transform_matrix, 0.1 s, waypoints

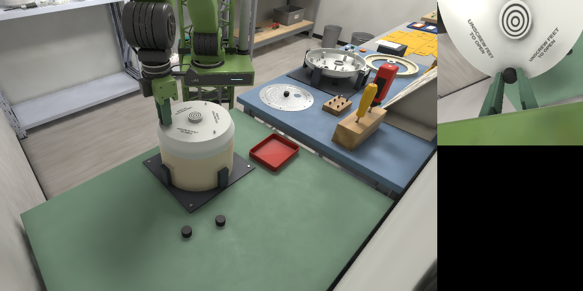R 776 -125 178, 0 0 -100, 89 46 0, 25. Base. Camera 1347 -14 585, -75 4 -66, 5 100 0
matrix: -0.464 0.886 0.001 0.776 0.886 0.464 -0.001 -0.125 -0.001 0.000 -1.000 0.178; gripper: 0.025
base: 0.000 0.000 0.000

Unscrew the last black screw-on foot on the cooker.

matrix: -0.739 0.674 0.001 0.776 0.674 0.739 -0.001 -0.124 -0.001 0.000 -1.000 0.178; gripper: 0.000
base: 0.000 0.000 -0.001
